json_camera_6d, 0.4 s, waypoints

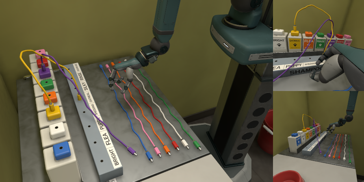R -74 -8 937, -26 96 12, -96 -27 6, 14, tips 15 26 124, 15 67 125, 7 43 74. Base. Camera 726, 1 -77 -64
{"arm": {"position": [-0.074, -0.008, 0.937], "rotation": [-0.090, 0.097, -0.991, -0.962, -0.268, 0.061], "gripper": 0.014, "thumb": [0.015, 0.026, 0.124], "index": [0.015, 0.067, 0.125], "middle": [0.007, 0.043, 0.074]}, "base": [0.000, 0.000, 0.000]}

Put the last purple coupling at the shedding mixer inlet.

{"arm": {"position": [-0.043, 0.049, 0.889], "rotation": [0.222, 0.365, -0.904, -0.970, -0.013, -0.243], "gripper": 0.014, "thumb": [0.015, 0.026, 0.124], "index": [0.015, 0.068, 0.125], "middle": [0.007, 0.043, 0.074]}, "base": [0.000, 0.000, 0.000]}
